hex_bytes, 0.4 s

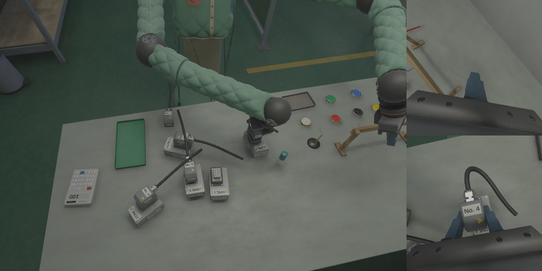R 205 768 515, -9 94 33, 96 0 26, 42. L 604 649 385, 39 86 -32, -64 0 -77, 0. Camera 875, 0 85 53, 100 1 0

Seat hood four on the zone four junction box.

7CD7FD898800800800B5C7FE8017F8800800800FFF
